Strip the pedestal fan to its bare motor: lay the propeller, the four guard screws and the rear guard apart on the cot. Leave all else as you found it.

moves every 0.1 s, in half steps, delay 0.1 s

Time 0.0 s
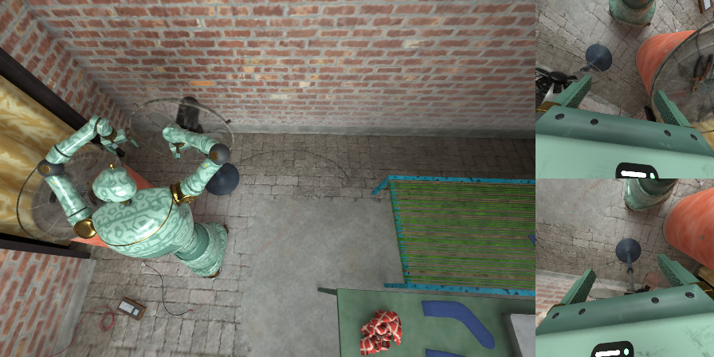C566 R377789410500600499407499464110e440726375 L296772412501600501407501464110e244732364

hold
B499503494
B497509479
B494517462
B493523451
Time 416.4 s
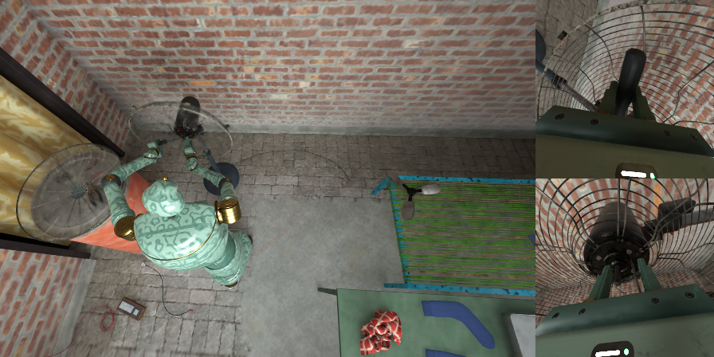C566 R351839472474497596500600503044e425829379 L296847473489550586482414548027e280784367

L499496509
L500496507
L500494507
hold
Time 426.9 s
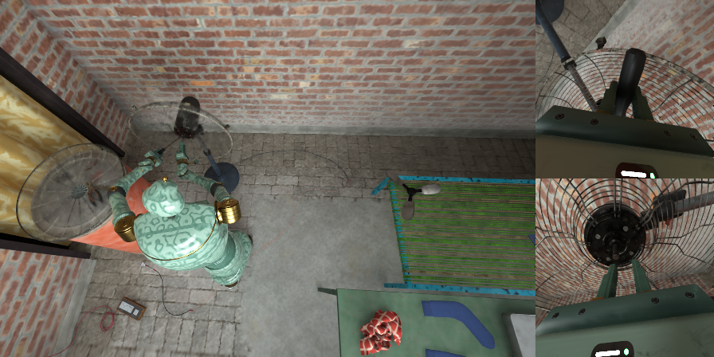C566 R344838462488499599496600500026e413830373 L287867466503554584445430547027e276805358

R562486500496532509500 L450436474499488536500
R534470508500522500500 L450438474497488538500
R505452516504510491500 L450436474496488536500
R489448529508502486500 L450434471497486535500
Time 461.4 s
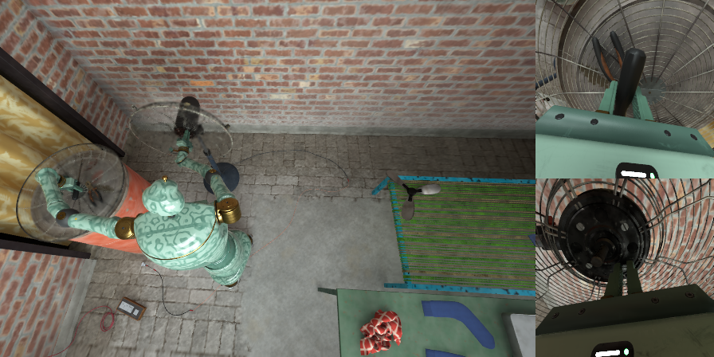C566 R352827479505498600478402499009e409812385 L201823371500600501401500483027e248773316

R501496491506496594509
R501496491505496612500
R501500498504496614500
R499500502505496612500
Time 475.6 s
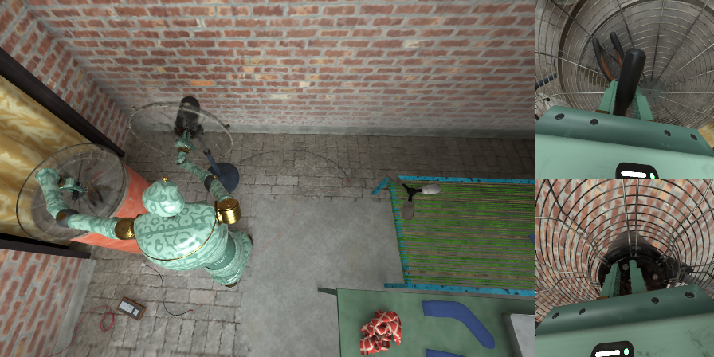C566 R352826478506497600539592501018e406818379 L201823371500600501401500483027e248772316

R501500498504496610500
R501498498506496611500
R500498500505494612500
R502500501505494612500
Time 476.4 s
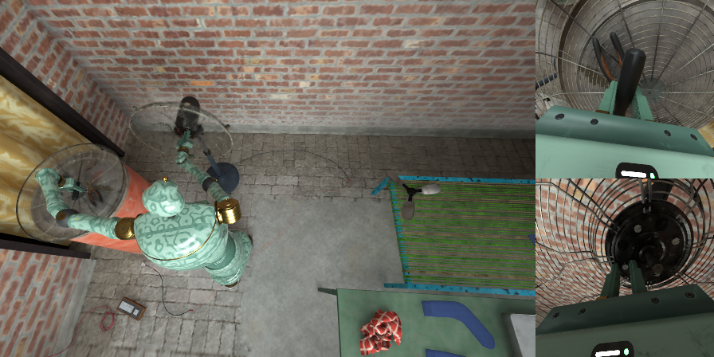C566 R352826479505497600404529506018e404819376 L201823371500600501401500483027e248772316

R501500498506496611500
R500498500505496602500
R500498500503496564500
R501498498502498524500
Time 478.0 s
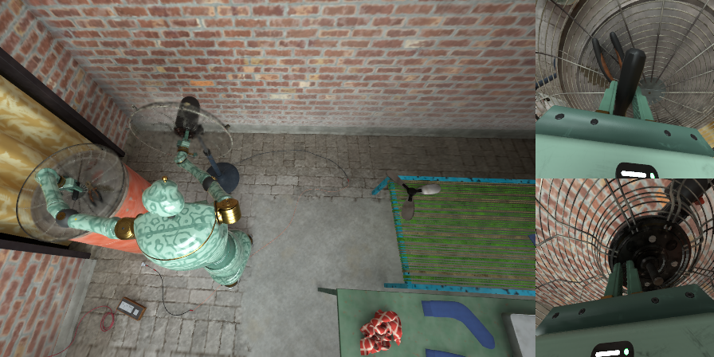C566 R352827479505498600452588505009e405818378 L201823371500600501401500483027e248772316

R504496501498504387500
R506494499498504387500
R506494499497506389500
R506494499498506390500
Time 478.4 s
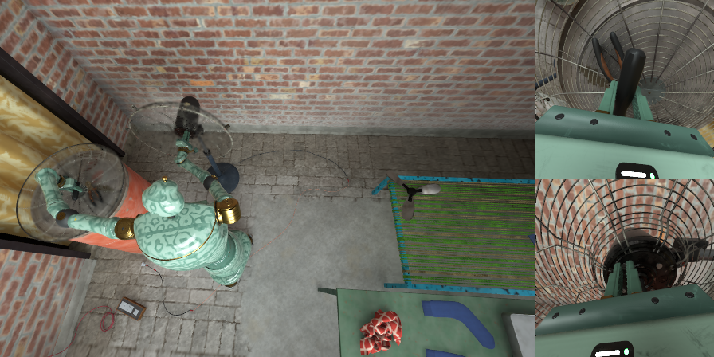C566 R352827478505498600543590500009e406818379 L201823371500600501401500483027e248772316

R504494501498504390500
R503492500497504389500e507488515
R503492500498506387500
R503492500500504388500
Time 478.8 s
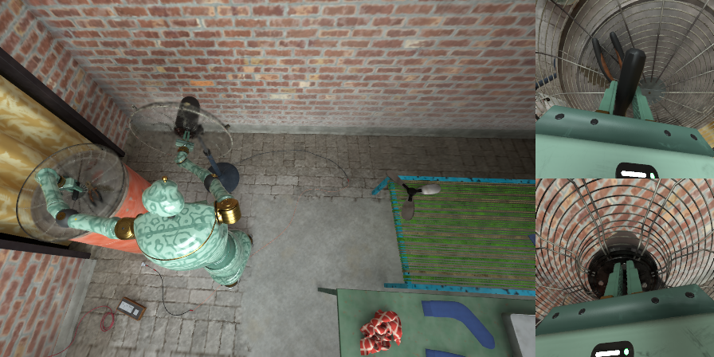C566 R352827478505498600596529496009e407816381 L201823371500600501401500483027e248772316

R503492500500504388500
R503492500498504390500
R503492500497504389500
R503492500497504389500
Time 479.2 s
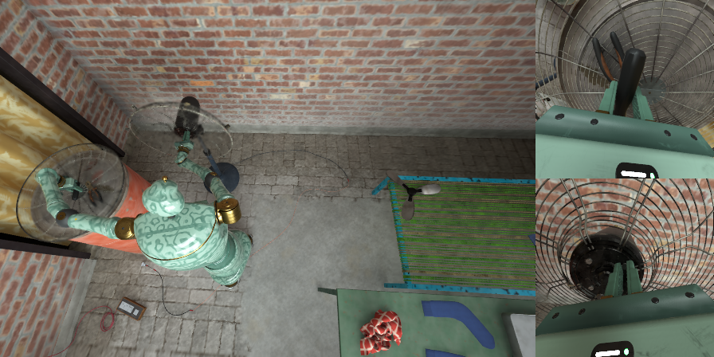C566 R352827478505498600590457494009e408815382 L201823371500600501401500483027e248772316

R503492500498504387500
R503492500498504387500
R502492501498504390500
R501494498498504397500
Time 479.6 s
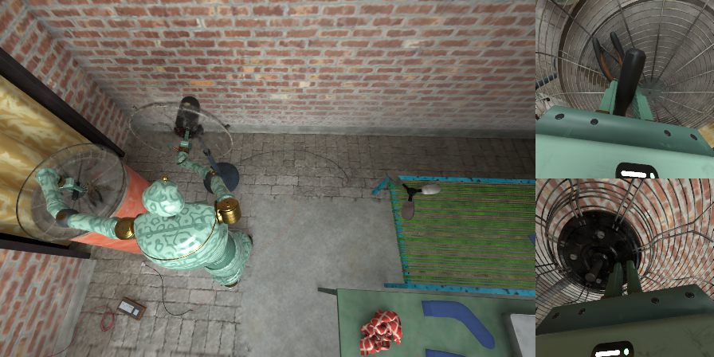C566 R352827478505498600518402497009e409812385 L201823371500600501401500483027e248772316

R501494496500504436500
R501494491500502476500
hold
hold
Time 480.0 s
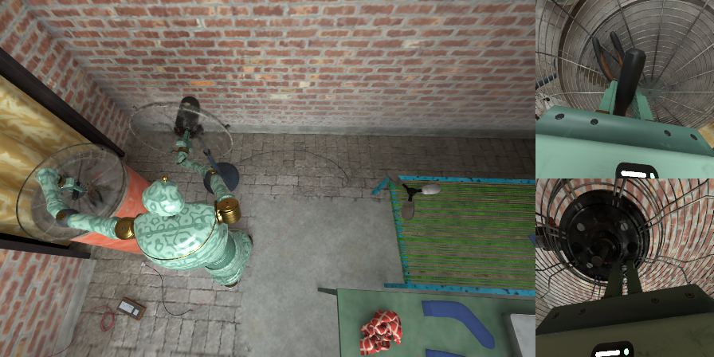C566 R352827478505498600478402499009e410812385 L201823371500600501401500483027e248772316

hold
R500494490505498548510
R501494491505496595509
R501496491505496612500
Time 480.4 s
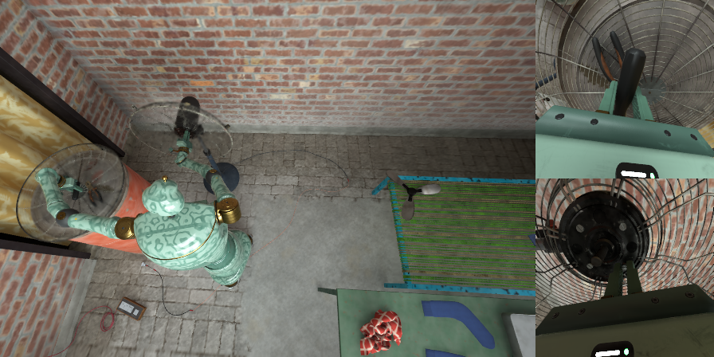C566 R352827478505497600491400498010e410812385 L201823371500600501401500483027e248772316

R501502498505496612500e495506494
R499502502505496612500
R500500500505496612500
R501498498506496611500
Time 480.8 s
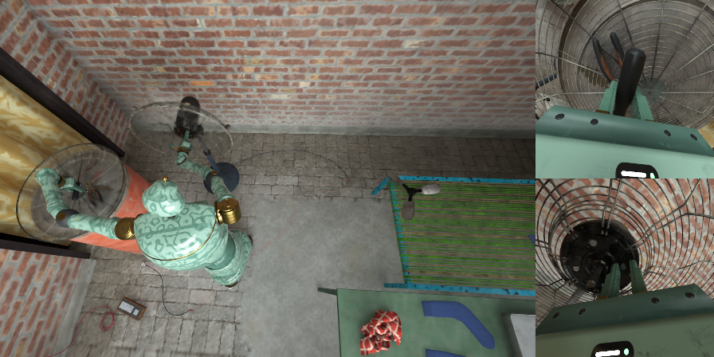C566 R352826477505497600568427495018e409814384 L201823371500600501401500483027e248772316

R501496498506496611500
R500500500505496612500
R500500500505496612500
R501500498504496610500
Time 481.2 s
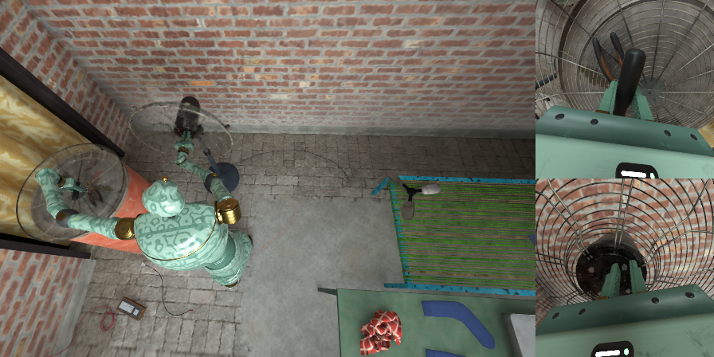C566 R352826478505497600600502495018e408816381 L201823371500600501401500483027e248772316

R503498500504496610500
R502496501505496612500
R500500500505496612500
R500500500506496611500
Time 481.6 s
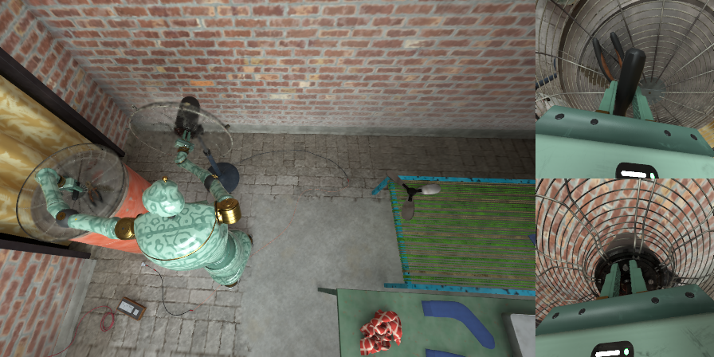C566 R352826478506497600565576498018e407818379 L201823371500600501401500483027e248772316

R501498498506496611500
R501498498505494612500
R500500500505494612500
R500498500505496612500
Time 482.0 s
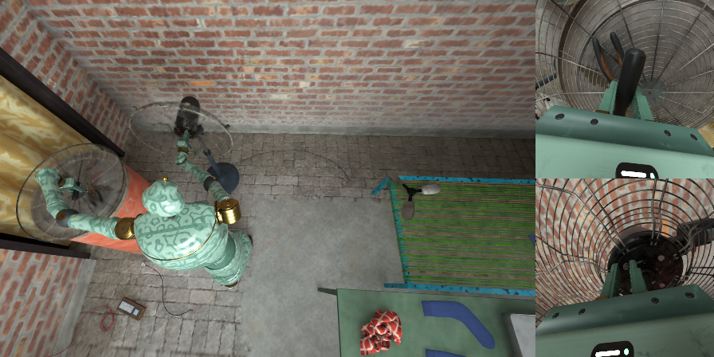C566 R352826478505497600477597504018e405819377 L201823371500600501401500483027e248772316

R500498500505496612500
R502500501503496611500
R503500500503494611500
R501498498506496611500
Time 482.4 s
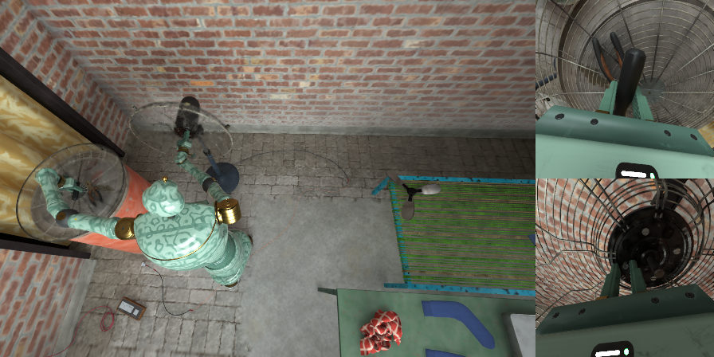C566 R352826478505497600418557506018e404819376 L201823371500600501401500483027e248772316

R500498500506496611500
R500498500505494612500
R502500501504496604500
R502498501502498566500
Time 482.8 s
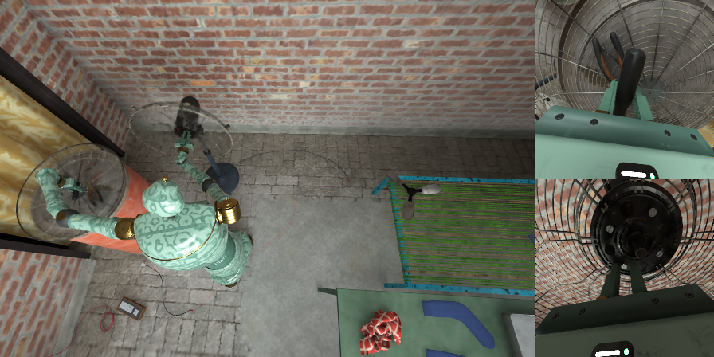C566 R353826478505497600406467504018e403820375 L201823371500600501401500483027e248772316

hold
hold
R501500498
hold
hold
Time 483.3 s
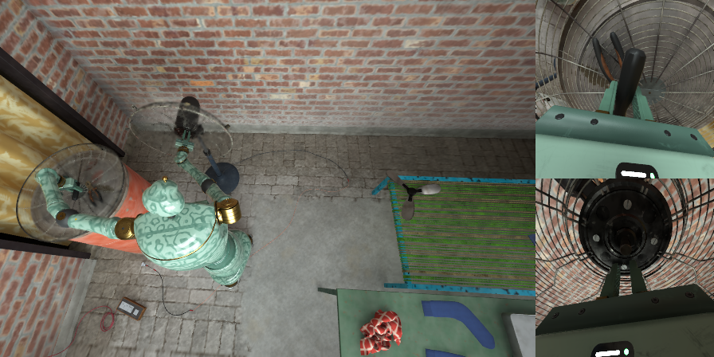C566 R352826479505497600413450503018e403820374 L201823371500600501401500483027e248772316

R501498498499502454482
R501498498497504409500
R501498498496504390500e509496511
R501498498495504388500
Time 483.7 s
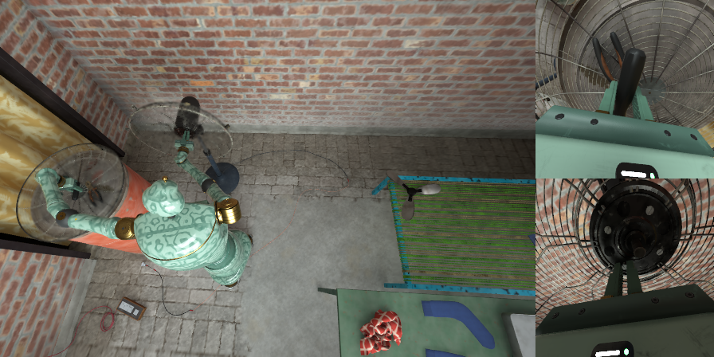C566 R352826478505497600400502505009e403820376 L201823371500600501401500483027e248772316

R501498498495504388500
R503498500497504389500
R503498500497504389500
R504498498497506389500
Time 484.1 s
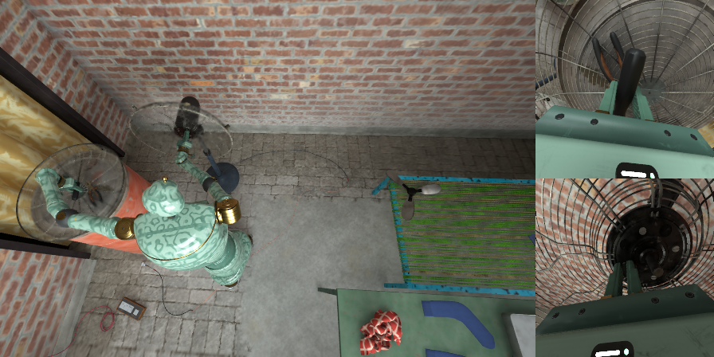C566 R352827478505497600428569505009e404819377 L201823371500600501401500483027e248772316

R504496498497506389500
R504496498497506389500
R504496498497504389500
R504494498497504389500
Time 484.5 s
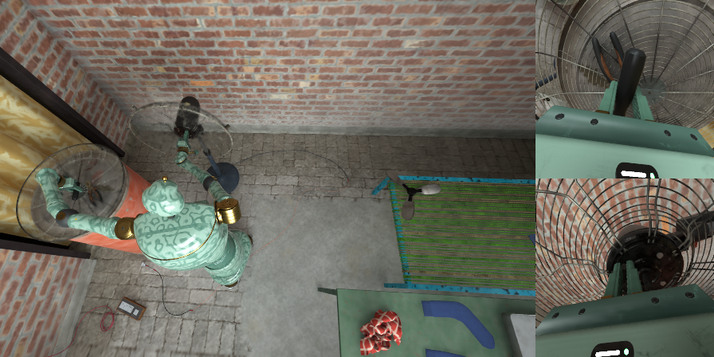C566 R352827478505498600502600502009e405818378 L201823371500600501401500483027e248772316

R506494499497506389500
R506494499498506390500
R506492499498506387500
R504492498498506387500
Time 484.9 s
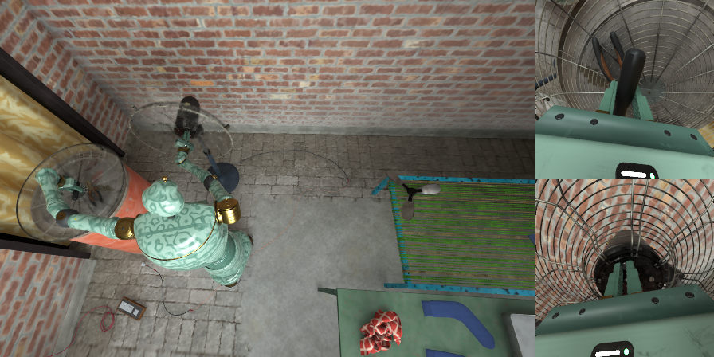C566 R352827478505498600582556497009e406817380 L201823371500600501401500483027e248772316

R504492498498504390500e509490514
R504492498498504390500
R504492498498504390500
R503492500498504387500
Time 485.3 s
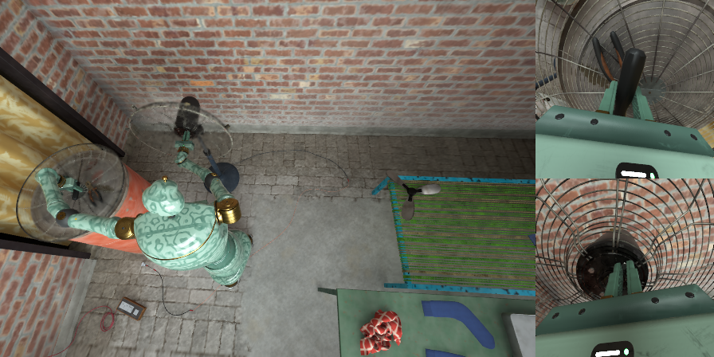C566 R352827478505498600597477495009e408816382 L201823371500600501401500483027e248772316

R503492500498504387500
R501492498497504389500
R501492498498504390500
R501492498498504390500
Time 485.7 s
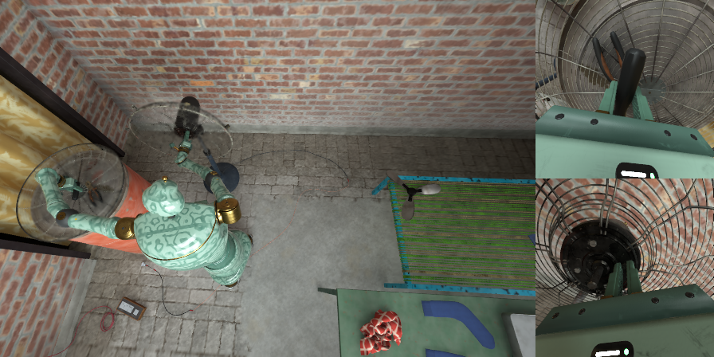C566 R352827478505498600548412496009e409814384 L201823371500600501401500483027e248772316

R501492498497504389500
R501492498496504396500
R501494496500502436500
R500494490502500477500
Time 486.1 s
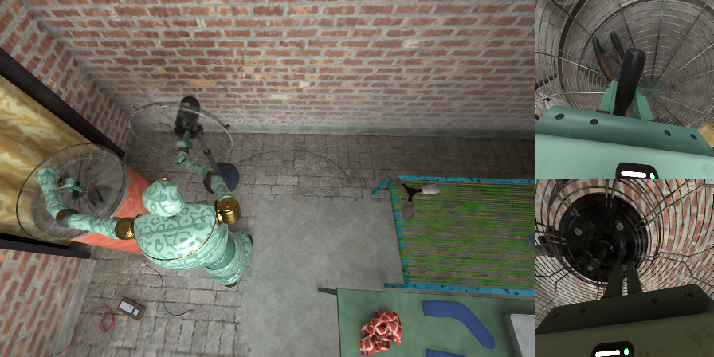C566 R352827478505498600483401499009e409812385 L201823371500600501401500483027e248772316

hold
hold
hold
R500494490503498547510
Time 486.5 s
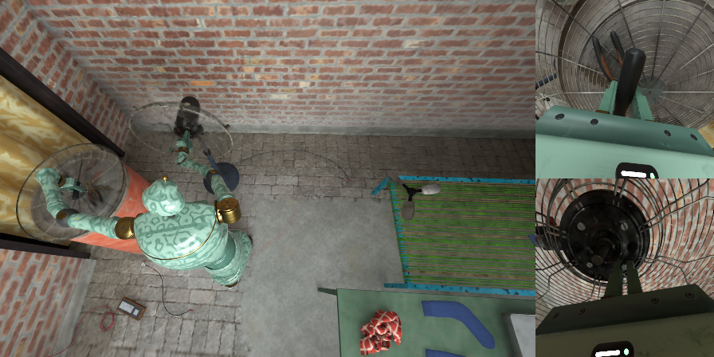C566 R352827478505498600478402499009e410812385 L201823371500600501401500483027e248772316

R500494490506498594509
R501498491505496612500
R501502498505496612500
R502504501505496612500
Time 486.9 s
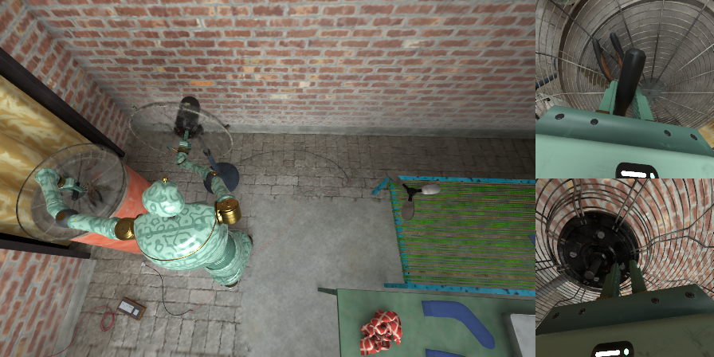C566 R352826477505497600551414495018e409815383 L201823371500600501401500483027e248772316

R500500500506496611500
R501500498506496611500
R500498500505496612500
R502500501505494612500
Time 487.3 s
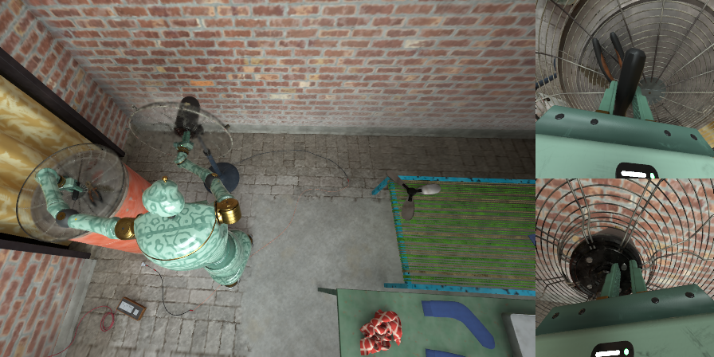C566 R352826477506497600598481494018e408817381 L201823371500600501401500483027e248772316

R503500500505494612500
R503498500506496611500
R500498500504496610500e494500495
R500498500503496611500
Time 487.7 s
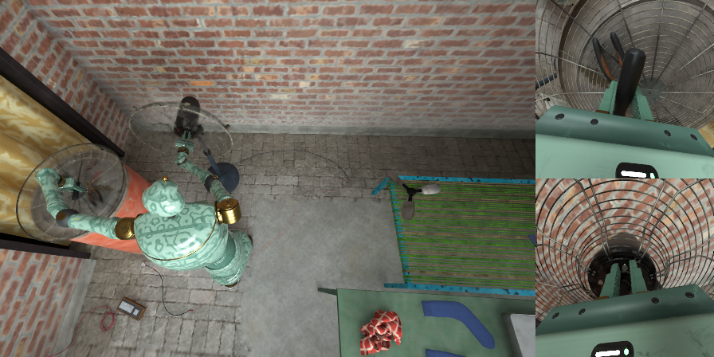C566 R352826478505497600580560498018e407818379 L201823371500600501401500483027e248772316

R500498500505496612500
R501500498505496612500
R501500498503496611500
R500498500505496612500
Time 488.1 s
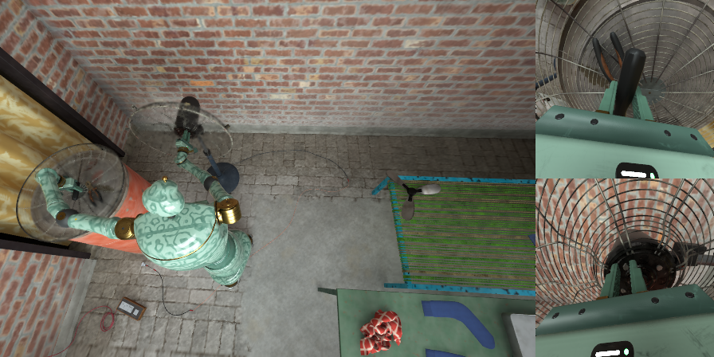C566 R352826478505498600508600502018e406819378 L201823371500600501401500483027e248772316

R500498500506496611500
R500498500506496611500
R500498500505494612500
R501500498503494611500
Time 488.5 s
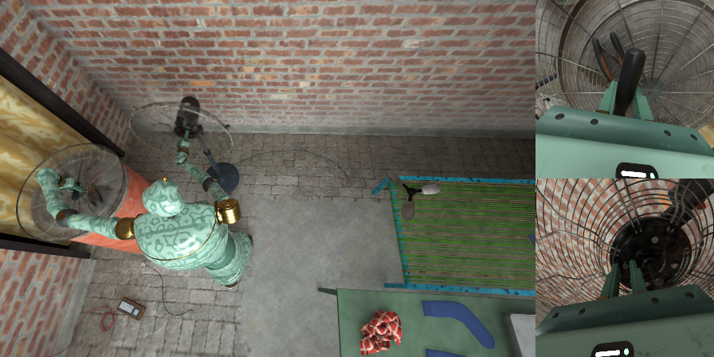C566 R352826478505497600432573506018e404820376 L201823371500600501401500483027e248772316

R503500500503496611500
R502498501505496612500
R500498500505496612500
R500498500506496611500
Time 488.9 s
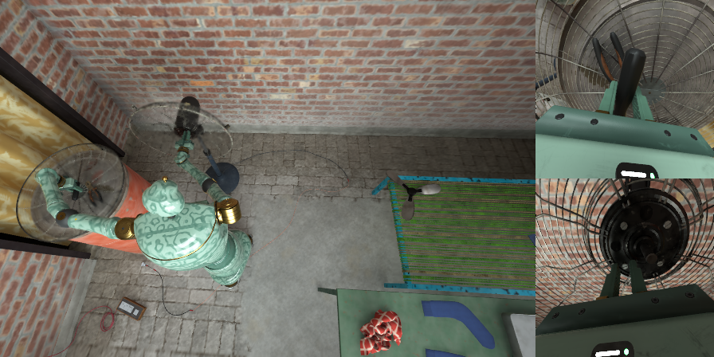C566 R352826478505497600400508505018e403820375 L201823371500600501401500483027e248772316

R500498500505496602500
R500500500502496566500
R501500498
R501500498500500503500
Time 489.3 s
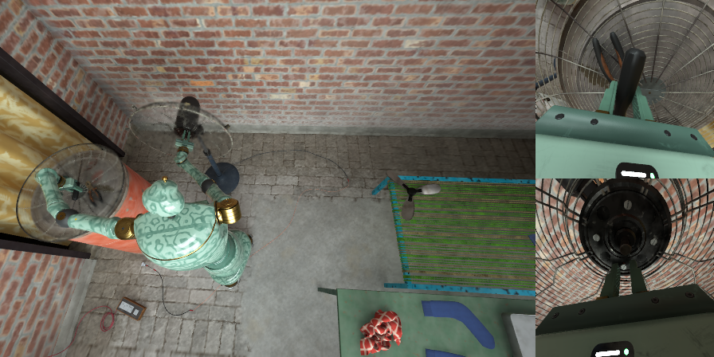C566 R352826478505497600413450503018e403820374 L201823371500600501401500483027e248772316

R501498498
R501496498500500493482
R503498500499502454500e511496513
R500498500498504412500
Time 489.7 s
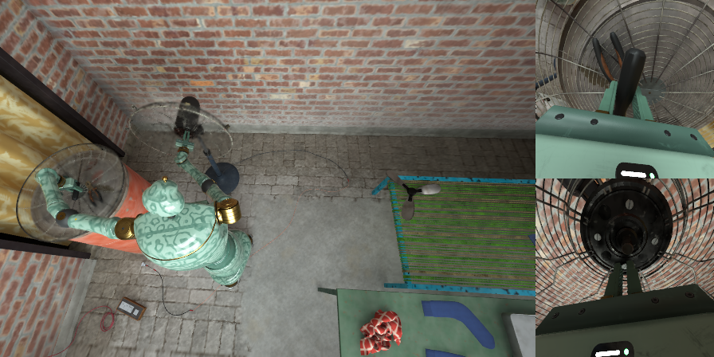C566 R352826478505497600407463504009e404820375 L201823371500600501401500483027e248772316

R500498500497504392500
R503498500495504388500
R503498500495506388500
R503498500497506389500
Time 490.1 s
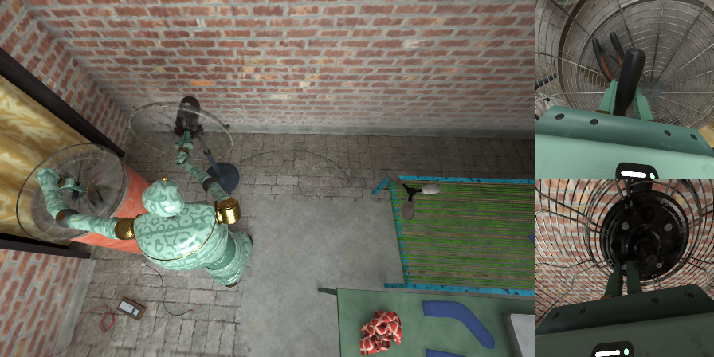C566 R352826478505497600410543506009e404819376 L201823371500600501401500483027e248772316

R503498500497504389500
R504498501495504388500e511496513
R506496499497506389500
R506496499497506389500
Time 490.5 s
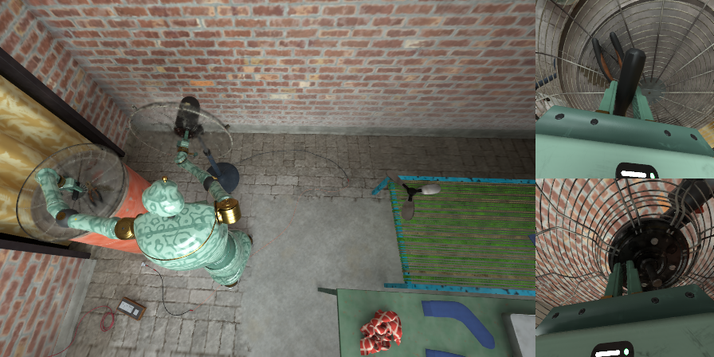C566 R352827478505498600471596504009e406819378 L201823371500600501401500483027e248773316

R506496499497506389500
R506494499497506389500
R506494499498506387500
R506492499498504390500
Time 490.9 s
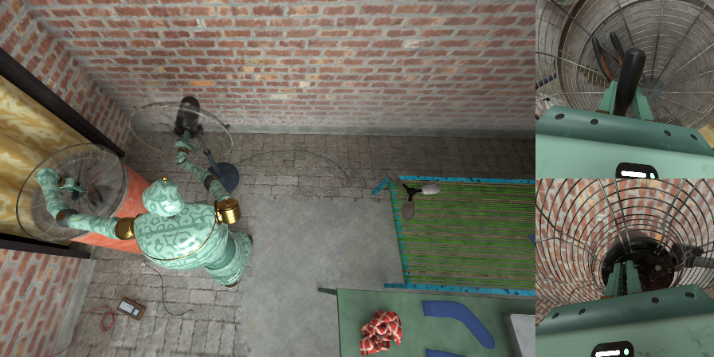C566 R352827478505498600552585499009e407817380 L201823371500600501401500483027e248773316

R506492499498504390500
R506492499498506387500
R506490499498506387500e505484514
R503490500498504390500e507484515
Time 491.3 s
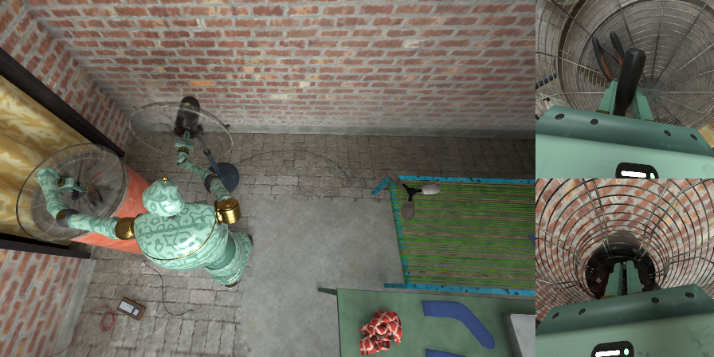C566 R352827478505498600598518495009e408816382 L201823371500600501401500483027e248772316

R503490500498504390500
R503490500498504390500
R503490500500504388500
R503490500498504387500
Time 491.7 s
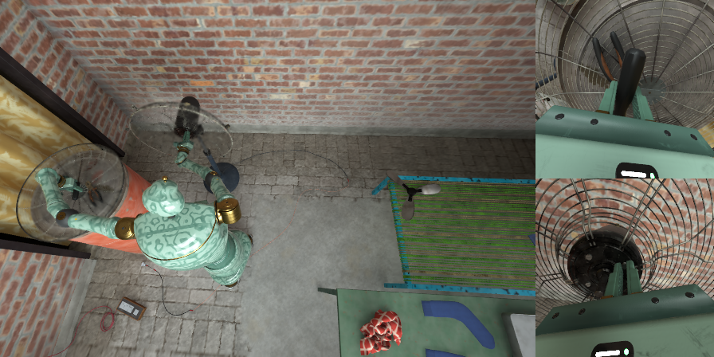C566 R352827478505498600579439494009e409814384 L201823371500600501401500483027e248772316

R500490500498504387500
R500492500498504390500
R500492500498504390500
R500492500496504396500
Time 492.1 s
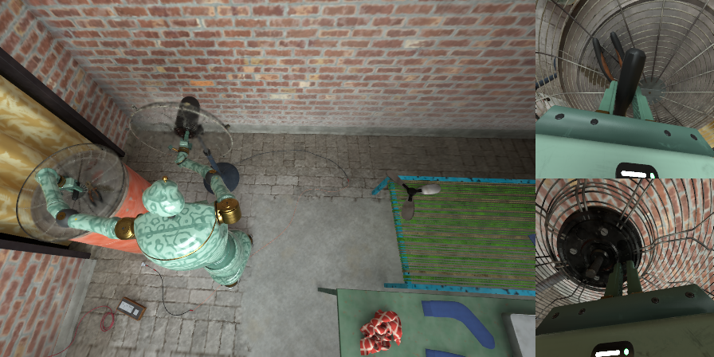C566 R353827478505497600508400497009e409811385 L201823371500600501401500483027e248772316

R499494494498502434500
R499494492501500478500
R500494490
hold
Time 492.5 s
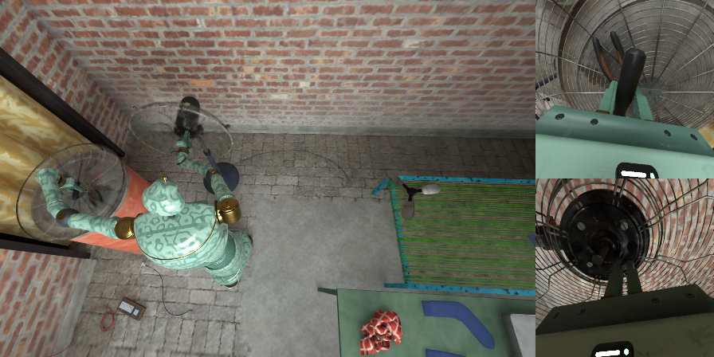C566 R353827478505497600479402498009e410811386 L201823371500600501401500483027e248772316

hold
hold
R499494492503498547510
R499494492506496594509
R500500493505496612500
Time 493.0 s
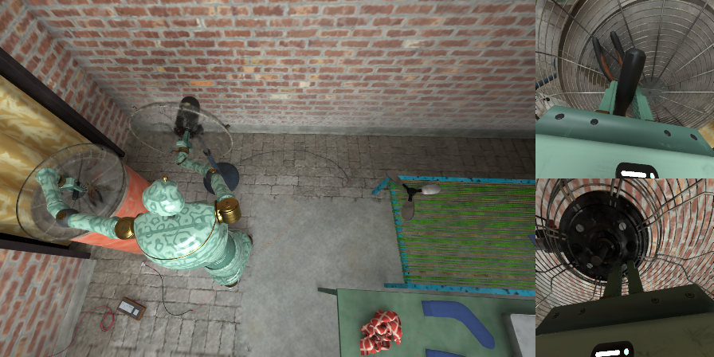C566 R352826477505497600502400497019e410812385 L201823371500600501401500483027e248772316

R500502500505496612500
R499500502505496612500
R500498500506494611500e500506497
R503498500506496611500
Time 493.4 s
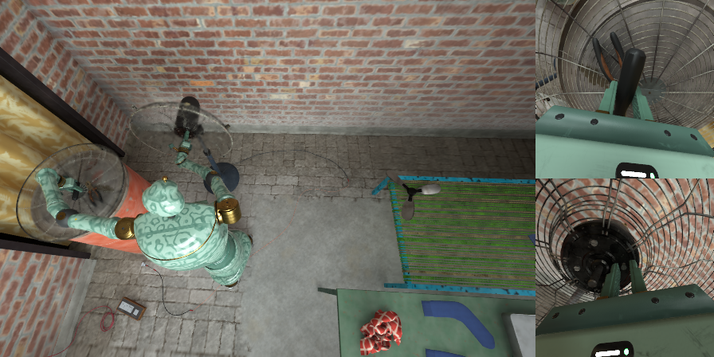C566 R352826477505497600576435494018e409814383 L201823371500600501401500483027e248772316

R503498500503496611500
R501500498503494611500
R501500498506496611500
R500498500506496611500
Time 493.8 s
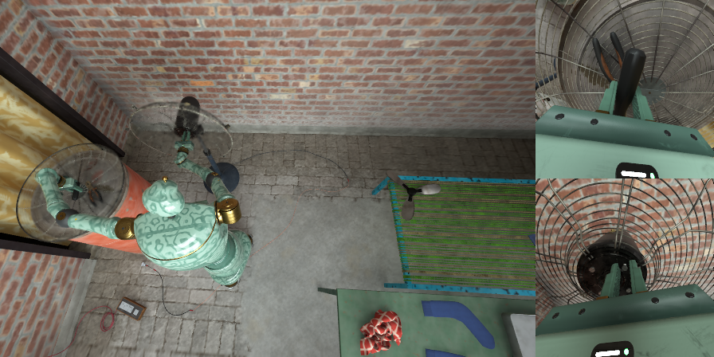C566 R352826477505497600599513495018e409817382 L201823371500600501401500483027e248773316

R500498500505496612500
R500500500505496612500
R503500500504496610500
R501500498504496610500
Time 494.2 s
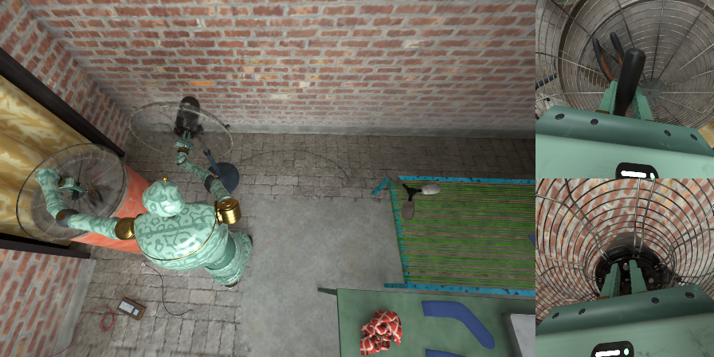C566 R352826477505497600557582499018e407818379 L201823371500600501401500483027e248773316

R500498500505496612500
R500498500505496612500
R502498501506496611500
R500498500506496611500
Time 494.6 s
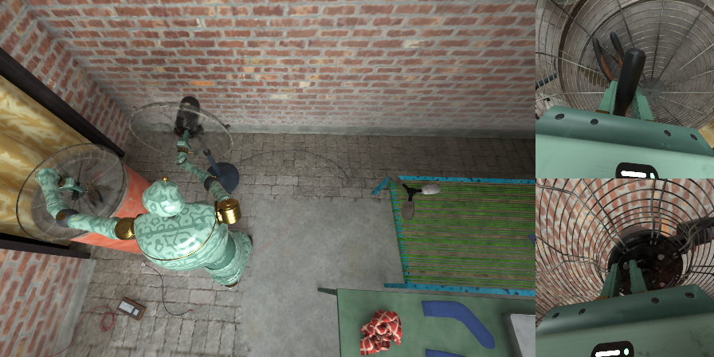C566 R352826478506497600477597504018e405819378 L201823371500600501401500483027e248773316

R501498498503494611500
R501500498503494611500
R502500501505496612500
R500498500506496611500
